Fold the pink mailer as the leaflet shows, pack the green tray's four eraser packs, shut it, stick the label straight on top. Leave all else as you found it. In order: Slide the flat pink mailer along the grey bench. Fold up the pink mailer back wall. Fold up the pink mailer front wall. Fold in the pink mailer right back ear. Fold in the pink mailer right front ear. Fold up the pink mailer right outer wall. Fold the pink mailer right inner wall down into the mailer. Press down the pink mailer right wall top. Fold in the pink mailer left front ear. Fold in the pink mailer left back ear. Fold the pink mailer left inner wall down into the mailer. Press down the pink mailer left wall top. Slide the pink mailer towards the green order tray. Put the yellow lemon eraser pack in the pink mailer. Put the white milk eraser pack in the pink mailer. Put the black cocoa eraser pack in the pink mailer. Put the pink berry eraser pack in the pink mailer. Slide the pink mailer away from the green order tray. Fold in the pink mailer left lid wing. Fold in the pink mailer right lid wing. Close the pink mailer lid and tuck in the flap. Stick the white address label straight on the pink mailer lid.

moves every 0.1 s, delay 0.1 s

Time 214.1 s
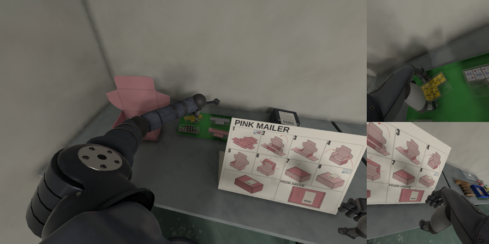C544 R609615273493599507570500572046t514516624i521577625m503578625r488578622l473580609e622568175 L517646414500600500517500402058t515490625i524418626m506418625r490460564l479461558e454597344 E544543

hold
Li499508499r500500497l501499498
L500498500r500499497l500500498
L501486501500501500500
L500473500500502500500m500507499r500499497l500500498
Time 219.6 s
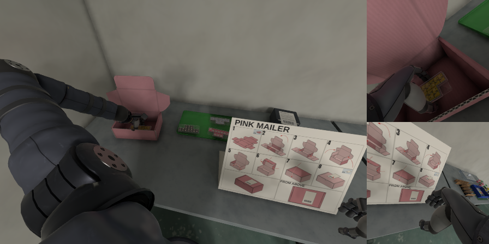C544 R609615273493599507570500572046t514516624i521577625m503578625r488578622l473580609e622568175 L437646391500600500491500400068t515495625i524412625m506412625r490458556l478459551e400539324 E544543

Ll501502505
Lr500501507l501501504
Ll501501506
Lr500500504
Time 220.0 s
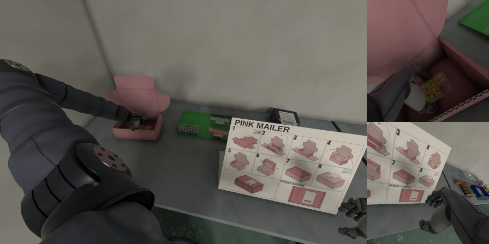C544 R609614273493599507570500572046t514516624i521577625m503578625r488578622l473580609e622568175 L437646391500600500491500400069t515495625i524412625m506411625r490460561l479460554e400539324 E544543

Lr500500502l500501504
Lr500500502l500500502
hold
hold
L497479496502498500500t500498500i500501500m500501500
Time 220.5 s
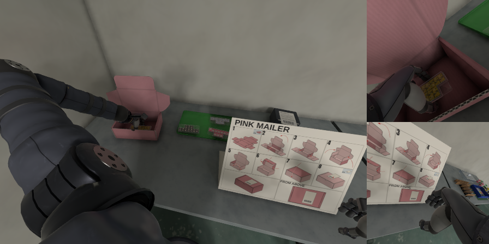C544 R609614273493599507570500572046t514516624i521577625m503578625r488578622l473580609e622568175 L437646391500600500491500400069t515495625i524412625m506411625r490460565l479461559e400539324 E544543

L494458493504496500500t500494500i500503500m500504500r500500499l500500499
L495446494504497499500t500498500i500501500m500501500r500500501l501500500
L501448497503500499500t500502500i500499500m500499500
L520462498502502500500r500500501l500500501
